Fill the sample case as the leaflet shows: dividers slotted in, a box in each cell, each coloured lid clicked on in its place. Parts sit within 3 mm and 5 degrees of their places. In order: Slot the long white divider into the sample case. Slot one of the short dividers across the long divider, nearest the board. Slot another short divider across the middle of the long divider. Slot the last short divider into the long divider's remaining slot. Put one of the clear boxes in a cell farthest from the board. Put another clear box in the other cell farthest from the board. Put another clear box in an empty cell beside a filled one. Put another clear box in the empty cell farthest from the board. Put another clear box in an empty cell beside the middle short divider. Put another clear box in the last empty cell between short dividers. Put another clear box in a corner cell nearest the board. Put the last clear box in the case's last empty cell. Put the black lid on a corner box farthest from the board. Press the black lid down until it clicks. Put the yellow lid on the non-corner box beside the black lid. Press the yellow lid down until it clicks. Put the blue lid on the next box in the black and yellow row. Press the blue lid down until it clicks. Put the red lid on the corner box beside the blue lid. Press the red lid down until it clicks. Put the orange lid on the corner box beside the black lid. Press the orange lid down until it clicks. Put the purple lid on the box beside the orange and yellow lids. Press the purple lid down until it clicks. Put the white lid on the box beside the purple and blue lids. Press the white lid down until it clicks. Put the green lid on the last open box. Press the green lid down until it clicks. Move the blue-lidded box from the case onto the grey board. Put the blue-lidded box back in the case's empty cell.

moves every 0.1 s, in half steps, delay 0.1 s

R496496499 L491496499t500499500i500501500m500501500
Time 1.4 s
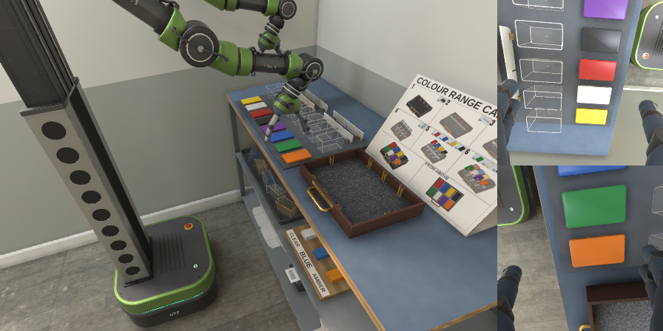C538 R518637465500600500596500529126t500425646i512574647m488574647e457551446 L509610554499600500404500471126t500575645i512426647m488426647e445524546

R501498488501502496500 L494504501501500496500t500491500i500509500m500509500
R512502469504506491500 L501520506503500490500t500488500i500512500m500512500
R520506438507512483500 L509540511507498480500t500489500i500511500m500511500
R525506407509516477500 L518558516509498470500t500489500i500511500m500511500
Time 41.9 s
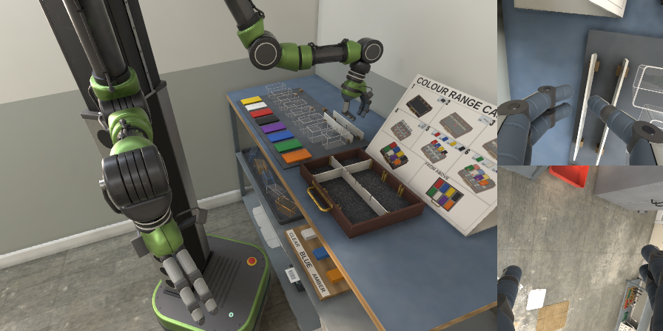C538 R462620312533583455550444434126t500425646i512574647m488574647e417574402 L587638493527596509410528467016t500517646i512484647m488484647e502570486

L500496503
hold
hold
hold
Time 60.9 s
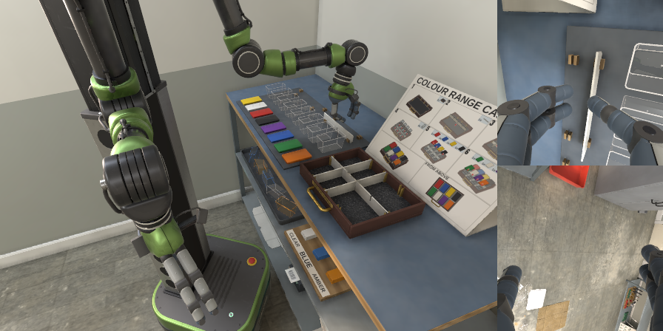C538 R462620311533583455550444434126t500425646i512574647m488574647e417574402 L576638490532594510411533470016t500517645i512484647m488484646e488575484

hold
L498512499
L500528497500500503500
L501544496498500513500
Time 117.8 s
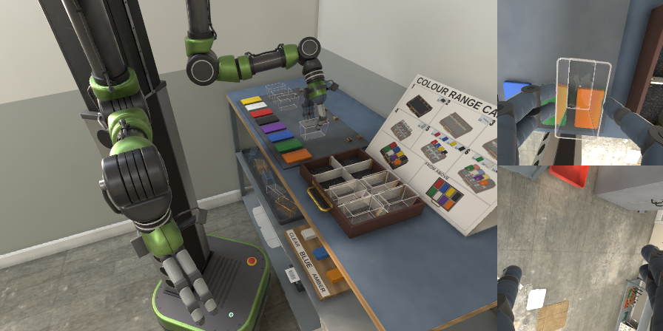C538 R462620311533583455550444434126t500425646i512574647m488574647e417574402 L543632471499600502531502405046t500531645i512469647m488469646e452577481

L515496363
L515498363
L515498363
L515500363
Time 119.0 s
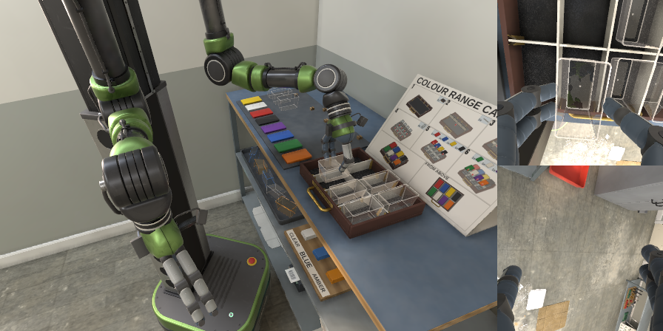C538 R462620311533583455550444434126t500425646i512574647m488574647e417574402 L550635418500600501531501405046t500531645i512469647m488469646e470578478

hold
hold
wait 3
L499500504
hold
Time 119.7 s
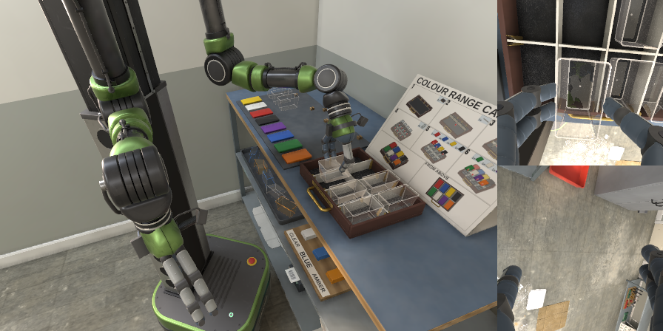C538 R462620311533583455550444434126t500425646i512574647m488574647e417574402 L550635418500600501531501405046t500531645i512469647m488469646e470578478

hold
L499498502
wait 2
L497514500501500498500
L496532502
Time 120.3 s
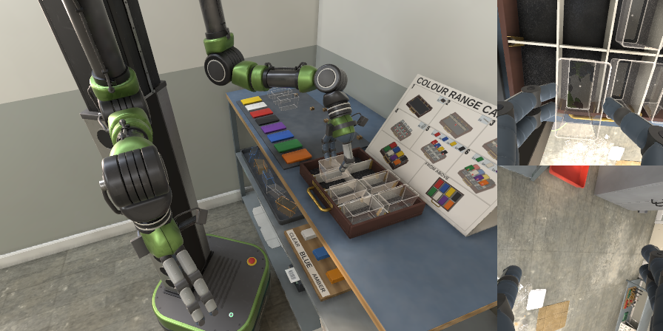C538 R462620311533583455550444434126t500425646i512574647m488574647e417574402 L550635418500600501531501405046t500531645i512469647m488469646e470578478

L496548502
L496552502500498497500
L496546502
L496536502
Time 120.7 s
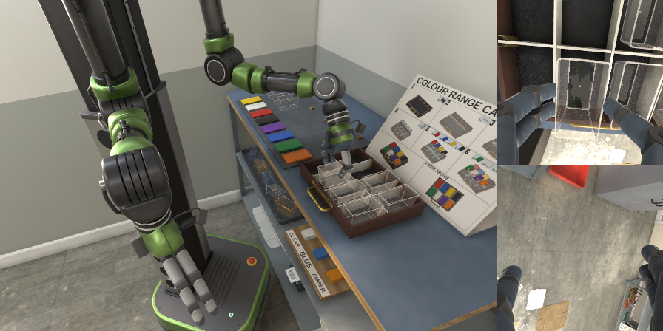C538 R462620311533583455550444434126t500425646i512574647m488574647e417574402 L550641418501600501532501405046t500531645i512469647m488469646e470578478

hold
hold
hold
hold
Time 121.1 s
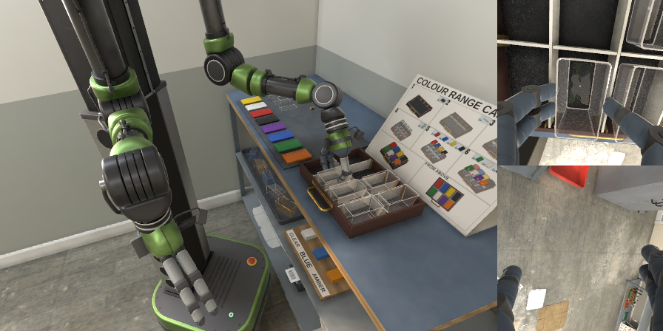C538 R462620311533583455550444434126t500425646i512574647m488574647e417574402 L550646418501600501532501405046t500531645i512469647m488469646e470578478

Lt500493499i500507498m500506499
Lt500498500i500502500m500502500
Lt500501500i500499500m500499500
Lt500502500i500498500m500498500
Lt500502500i500498500m500498500
hold
L499496502
L499478502i500498500
L497458508t500501500m500499500
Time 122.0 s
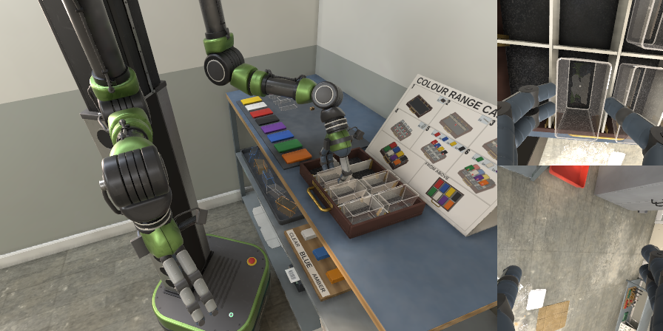C538 R462620311533583455550444434126t500425646i512574647m488574647e417574402 L550646418501600501532501405051t500534645i512467647m488467646e470578478

L492452541i500499500
L487458582502502501500
L483474616
L481486632
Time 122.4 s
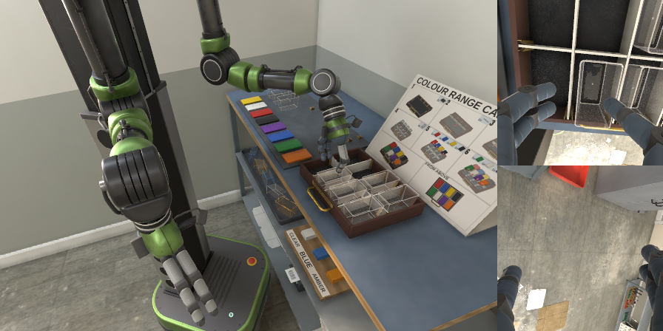C538 R462620311533583455550444434126t500425646i512574647m488574647e417574402 L548639426501600501532501405052t500535645i512466647m488466646e466578481

L479494638502500501500
L480498641
L480500641504500501500
L480500641
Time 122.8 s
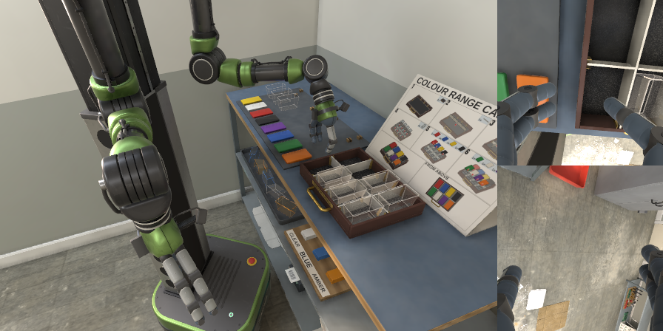C538 R462620311533583455550444434126t500425646i512574647m488574647e417574402 L545638449501600501532501405052t500535645i512466647m488466646e456578484

L480498641504500501500
L479500642
L481498642503500502500
L480500644
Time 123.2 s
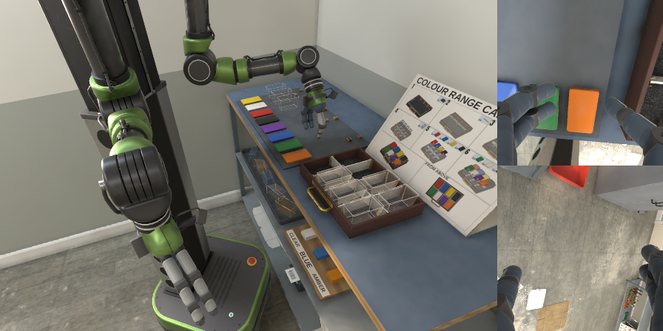C538 R462620311533583455550444434126t500425646i512574647m488574647e417574402 L542637473501600503532502405052t500535645i512466647m488466646e450577481

L481500642505500504500
L480500644
L481498642
L480498644504500501500
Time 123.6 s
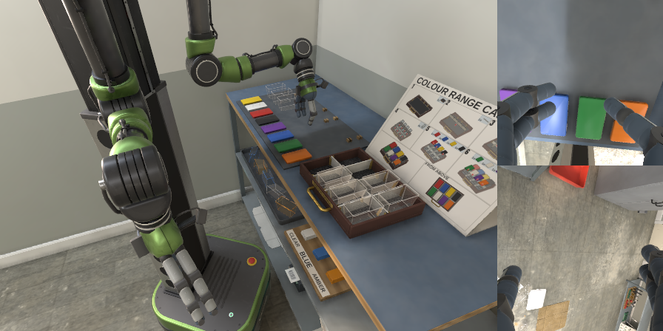C538 R462620311533583455550444434126t500425646i512574647m488574647e417574402 L538637497500600504532504405052t500535645i512466647m488466646e453577478

L480500644
L480500644506500502500
L480498644
L480498644505500504500
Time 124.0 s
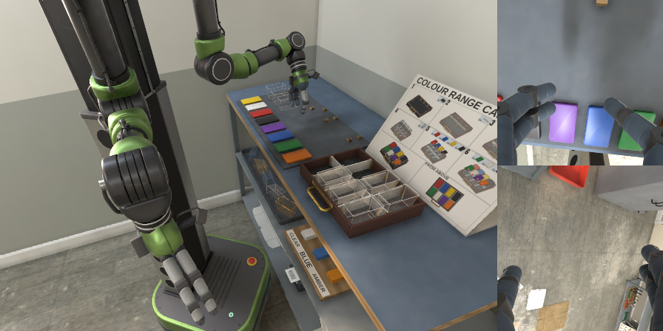C538 R462620311533583455550444434126t500425646i512574647m488574647e417574402 L535637520499600505532505405052t500535645i512466647m488466646e461578480

L482498645506500505500
L482498645509500504500
L483498640
L481498632506500502500
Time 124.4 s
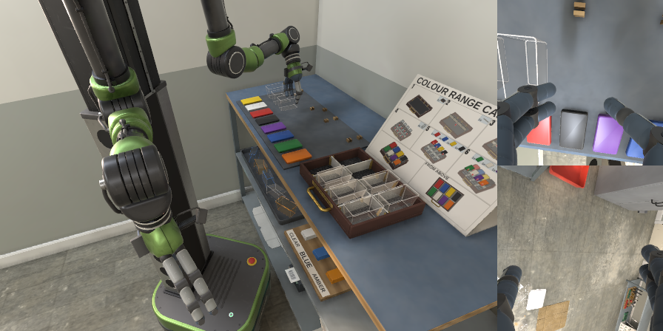C538 R462620312533583455550444434126t500425646i512574647m488574647e417574402 L532637545498600508531508405052t500535645i512466647m488466646e471577490

L484498607502500501500
L487496577497500500500
L491496543
hold
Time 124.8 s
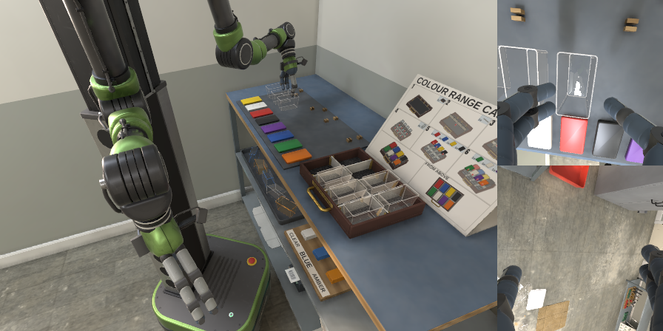C538 R462620312533583455550444434126t500425646i512574647m488574647e417574402 L529637562498600508531508405052t500535645i512466647m488466646e477575501

hold
hold
hold
hold
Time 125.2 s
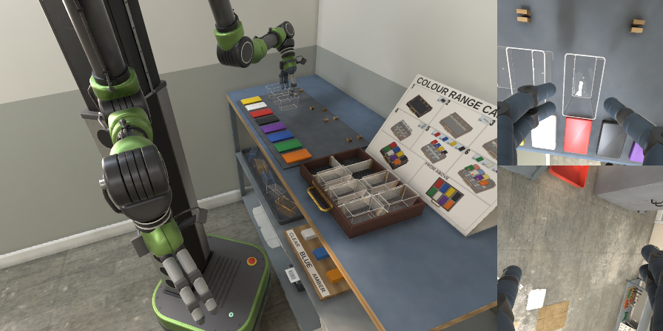C538 R462620312533583455550444434126t500425646i512574647m488574647e417574402 L529637563497600508531508405052t500535645i512466647m488466646e478574504

hold
L500500497
hold
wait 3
L497518500492500497500t500503500i500498500m500498500
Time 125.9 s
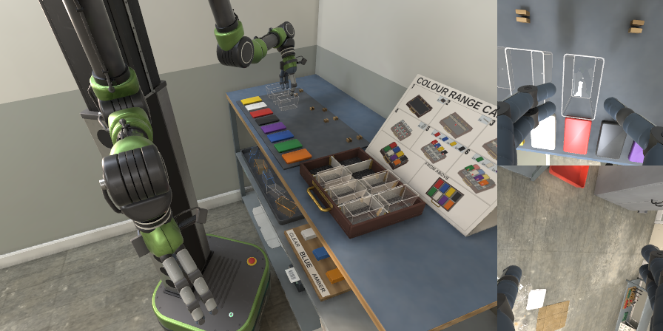C538 R462620312533583455550444434126t500425646i512574647m488574647e417574402 L529637563497600508531508405052t500535645i512466647m488466646e478574503

L496540499486500495500
L497550500486500495500
L497548500491500496500
L497530500
